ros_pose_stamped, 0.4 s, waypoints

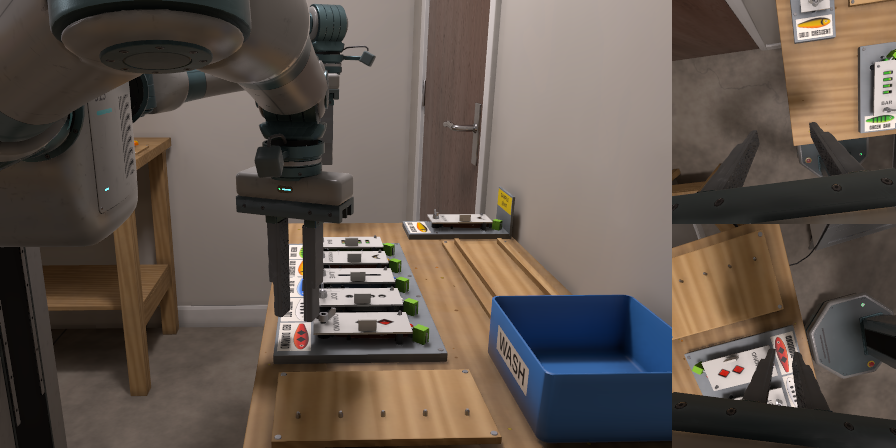R 405 -237 47, 0 0 -100, -92 40 0, 27. L 450 324 135, -1 0 -100, 2 -100 0, 80. Base. Camera 427 -909 350, 4 96 -28, 100 -4 0
right_pose: {position: {x: 0.4045, y: -0.2375, z: 0.0471}, orientation: {x: -0.548, y: 0.836, z: -0.001, w: 0.002}}
right_gripper: {position: 0.0275}
left_pose: {position: {x: 0.4496, y: 0.3237, z: 0.1350}, orientation: {x: -1.000, y: -0.009, z: 0.003, w: 0.001}}
left_gripper: {position: 0.0803}
base: {forward: 0.0000, left: 0.0000, turn_left: 0.000}

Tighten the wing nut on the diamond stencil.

right_pose: {position: {x: 0.4141, y: -0.2034, z: 0.0475}, orientation: {x: -0.601, y: 0.799, z: -0.001, w: -0.002}}
right_gripper: {position: 0.0273}
left_pose: {position: {x: 0.4494, y: 0.3240, z: 0.1350}, orientation: {x: -1.000, y: -0.009, z: 0.002, w: 0.001}}
base: {forward: 0.0000, left: 0.0001, turn_left: 0.000}
